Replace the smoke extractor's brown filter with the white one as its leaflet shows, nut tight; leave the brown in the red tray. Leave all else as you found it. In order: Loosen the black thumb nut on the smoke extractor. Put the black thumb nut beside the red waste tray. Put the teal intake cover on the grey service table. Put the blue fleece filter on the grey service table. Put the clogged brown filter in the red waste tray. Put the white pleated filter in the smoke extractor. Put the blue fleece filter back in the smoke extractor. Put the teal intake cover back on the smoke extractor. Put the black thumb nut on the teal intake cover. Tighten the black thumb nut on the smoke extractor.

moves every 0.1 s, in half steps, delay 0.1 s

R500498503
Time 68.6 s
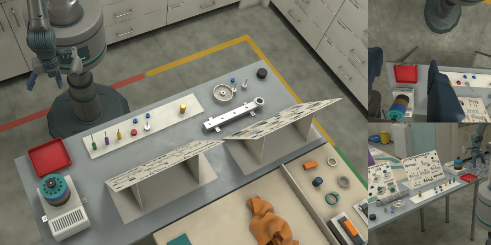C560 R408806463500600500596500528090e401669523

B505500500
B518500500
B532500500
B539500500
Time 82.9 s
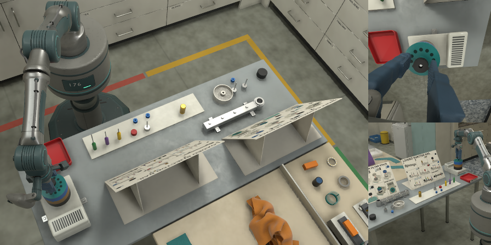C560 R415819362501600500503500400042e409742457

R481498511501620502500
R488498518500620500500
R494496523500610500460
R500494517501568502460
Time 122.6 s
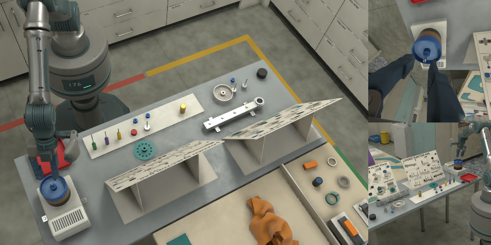C560 R418812371503591458600500507034e408713483

hold
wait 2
R502498503
R505498504
hold
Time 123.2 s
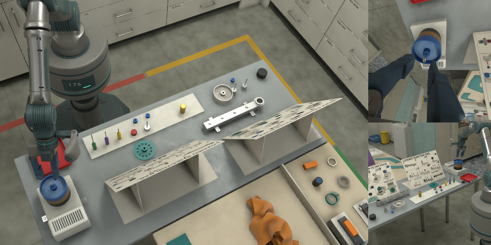C560 R419812371503591458600500507034e408713483

hold
R500496503
hold
R501510494
R501534480
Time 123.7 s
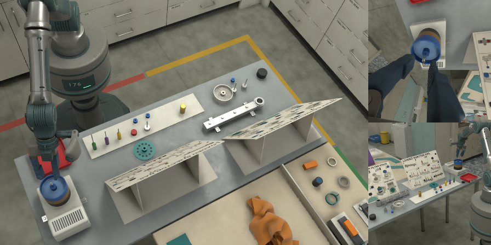C560 R419812371503591458600500507034e408713483

R502552474
R501554480
R498544494
R494534502
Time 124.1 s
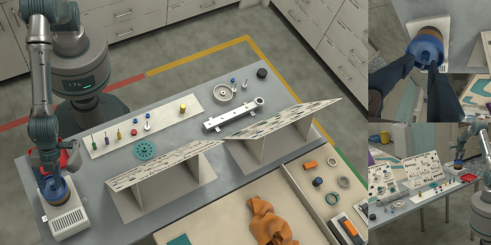C560 R419823366503591459600500507034e409718476

R494520502
R497508502
hold
hold
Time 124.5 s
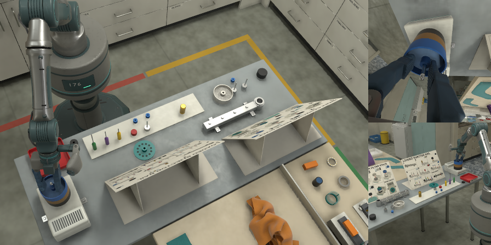C560 R418827366503591458600500507034e408720474

R500498503500500500466
hold
hold
hold
R501496502
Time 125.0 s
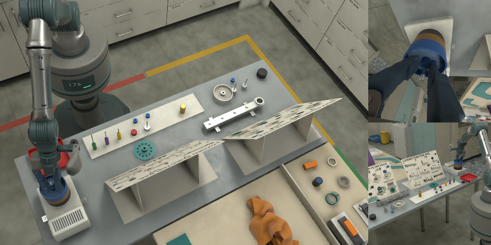C560 R418827366503591458600500507020e408720474

hold
hold
hold
R501470502
R501444502
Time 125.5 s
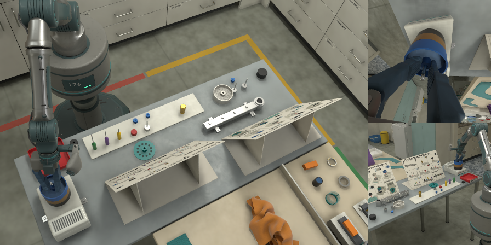C560 R418827366503591459600500507019e408720474

R501426504
R502426503
R502424503
R507430510498498501500
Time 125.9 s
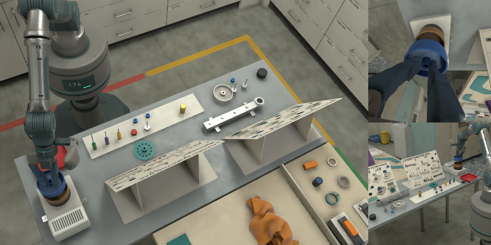C560 R418814366503591458600500507019e408716479

R525448532498488504500
R545472554500474507500
R558496569500466510500
R564518575500462507500
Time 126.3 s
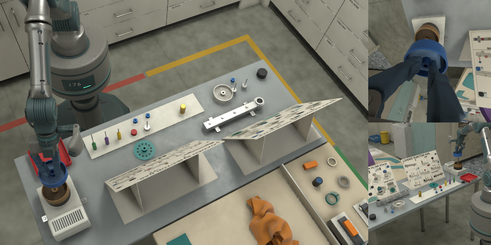C560 R423803372505591458599503517019e409710487

R566532576502458499500
R563540576504456492500
R551554562506464491500
R539566546504476492500
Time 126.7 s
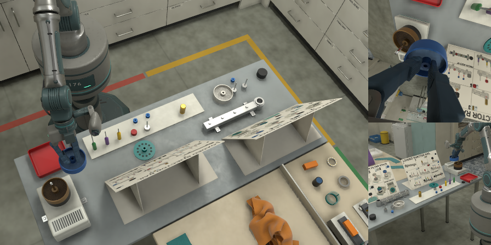C560 R437810388516591461589504546019e411706495

R525576529502488496500
R513580518
R504580509
R499582506
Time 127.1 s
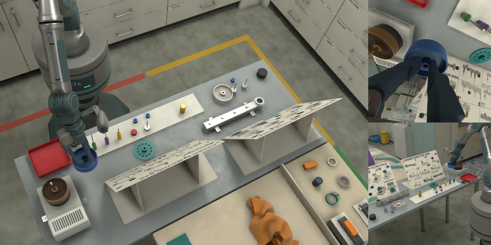C560 R443826394523591465583500555019e413708490

R497582502
R497580502
R500576503
R500568503
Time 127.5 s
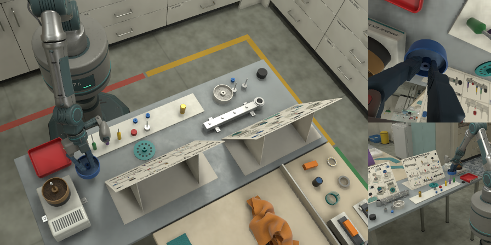C560 R443844395523591465583500555019e415716480

R500548503
R498528504
R498510504
R500502503
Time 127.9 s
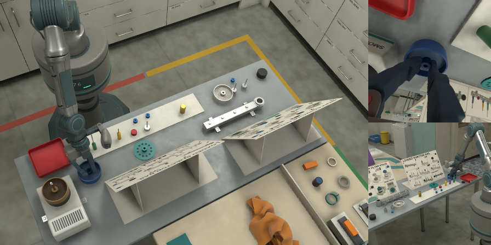C560 R443855395523591465583500555019e416721474

hold
hold
R500500503500500500515
hold
hold
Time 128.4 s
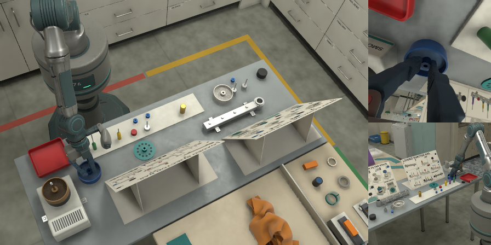C560 R443856395523591465583500555019e416722474

hold
R502496503
R505494504
R503494505
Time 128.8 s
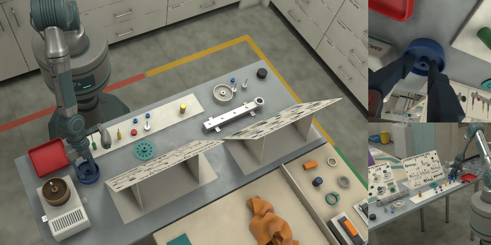C560 R443856395523591465583500555034e416722474

hold
R500496503
hold
hold
hold
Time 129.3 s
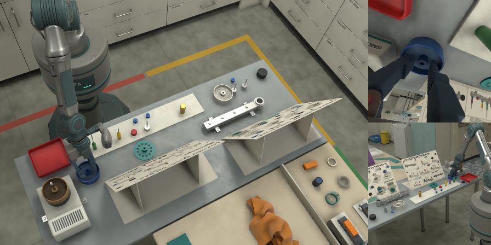C560 R444855395523591465583500555034e417721474

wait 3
R498466501
R498432501
R495404503
R491394501
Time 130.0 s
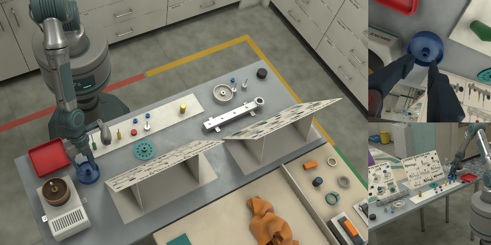C560 R443846395523591465583500555034e416718478

R482390495501508502500
R471394491501518504500
R452406480501528509500
R437418469504536509500
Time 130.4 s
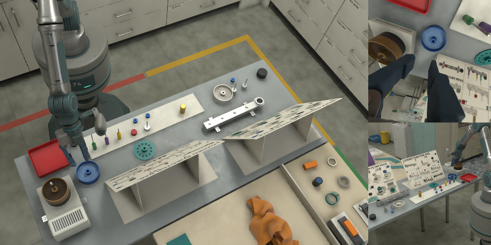C560 R438823393518591463588502548034e413708490

R433428449506540505500
R436438437506540501500
R443450425507540495500
R450466425505536494500
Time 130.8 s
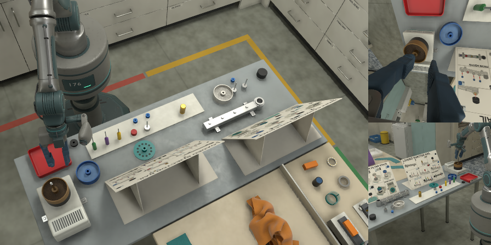C560 R425809382505593464598503521034e410708491

R467504450502522496500
R487538478500508500500
R498532497
hold
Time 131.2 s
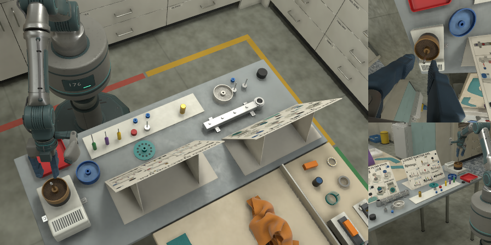C560 R418812372502594467600500507034e408714482

hold
R502498503
hold
hold
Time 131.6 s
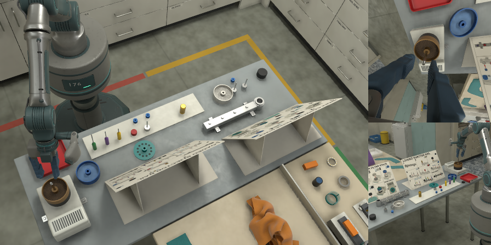C560 R419812372502594466600500507034e408714481

R504498502
hold
hold
R500498503
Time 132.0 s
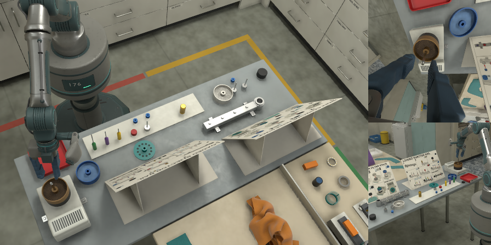C560 R419812372502594466600500507034e409714481

hold
R501512494
R501534480
R501554473
R502562474
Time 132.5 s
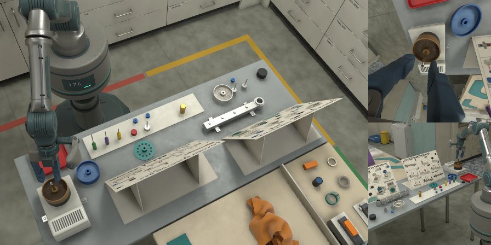C560 R419818369502594466600500507034e409717478

R501558484
R501552494
R497544500
R494536502
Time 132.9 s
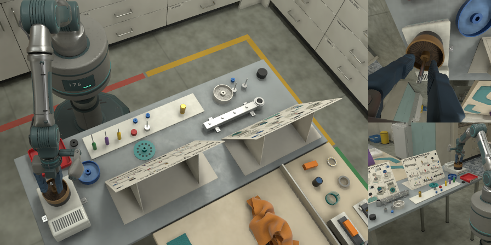C560 R419831366502594466600500507034e409723471

R495522503
R498508504
hold
hold
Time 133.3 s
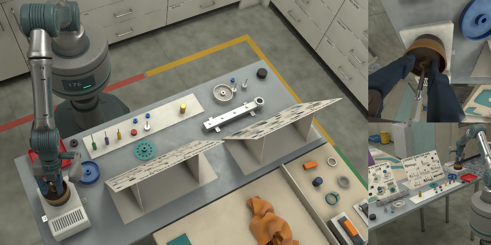C560 R418835366502594466600500507034e409725469

R501496502500500500466
hold
hold
R500498503
hold
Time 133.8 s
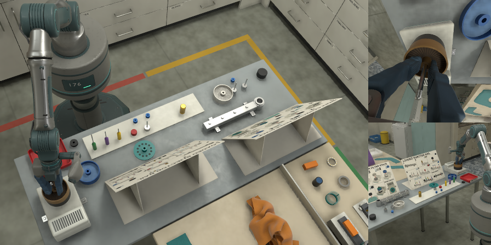C560 R418835365502594466600500507019e409725469

hold
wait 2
R502470503
R502440503
R502418503
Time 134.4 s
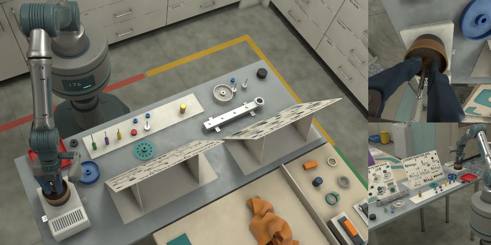C560 R418833365502594466600500507019e409725470

R501418502
R501418502
R501420504
R498422511
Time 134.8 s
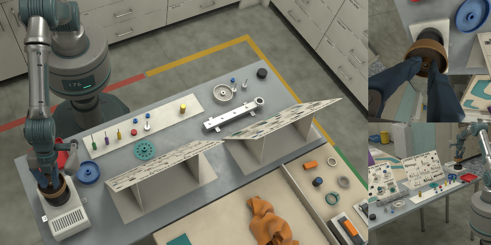C560 R418816365502594466600500507019e408719475

R496430522
R487462555500502500500
R480500587500504500500
R473526602499506498500
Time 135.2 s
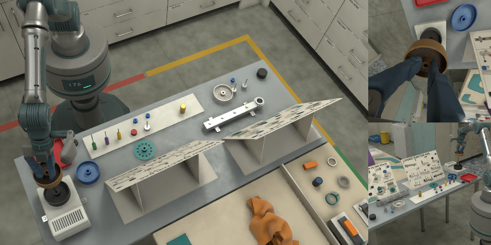C560 R417804371502594466600500506019e407713483

R472536603502506499500
R469544599503504500500
R466548595503506500500
R462558585501508502500
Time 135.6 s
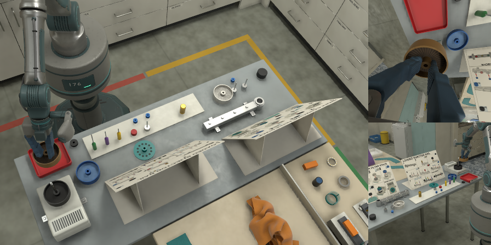C560 R411811392502594465600499503019e405704497

R460568572501508502500
R469582546
R482592523501504502500
R491594509
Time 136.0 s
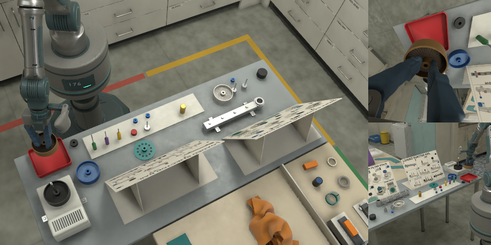C560 R403826407500594465600500498019e403703500

R497590507
R499582506
R501574504
R500554503
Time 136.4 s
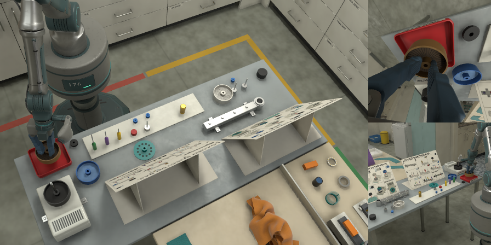C560 R402847408499594466600500497019e402710487

R500532503
R501512504
hold
hold
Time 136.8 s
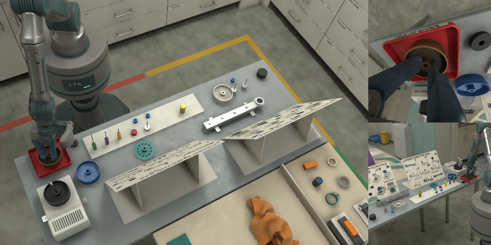C560 R402855408499594466600500497019e402714481

hold
R500500500500500500515
hold
hold
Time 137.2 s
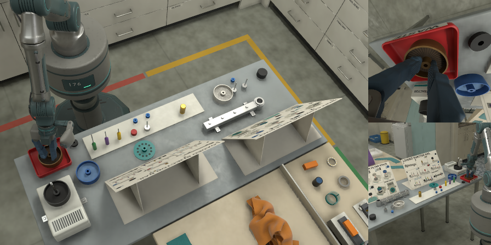C560 R402855408499594466600500497019e402714481

hold
hold
hold
R501496502
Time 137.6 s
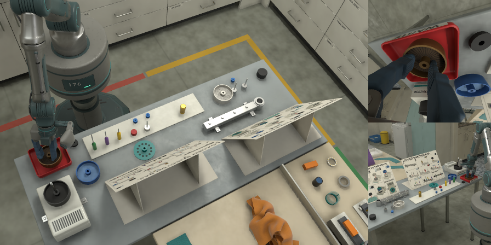C560 R402855408499594466600500497034e402714481

R506492501
hold
R504494502
hold
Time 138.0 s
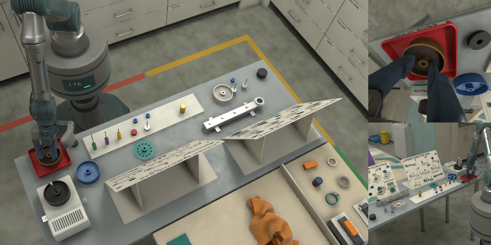C560 R402855408499594466600500497034e403714481

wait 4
R500496503
hold
R500496503
hold
hold
R500466503
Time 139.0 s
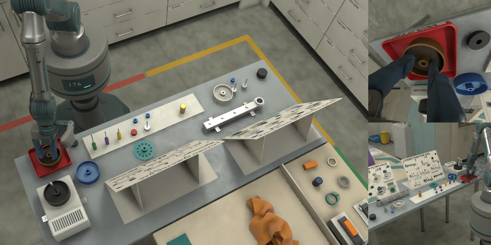C560 R402854408499594466600500497034e403714481

R501430502
R507404507
R517398510
R531398517
